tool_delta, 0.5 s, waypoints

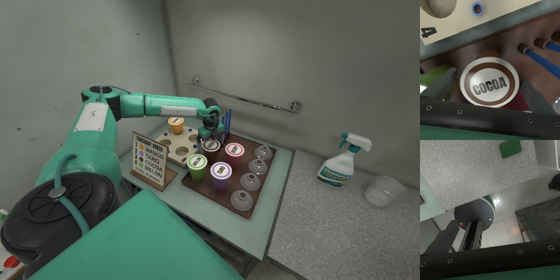R 515 242 50, 0 100 0, 77 0 -64, 110. L 5 572 588, 1 100 0, 86 -1 51, 110. Base. Head 40 42. Camera 691, 0 67 74, 100 0 0

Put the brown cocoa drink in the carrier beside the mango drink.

R500499500500500500500 L501499487500500500473 B500500500
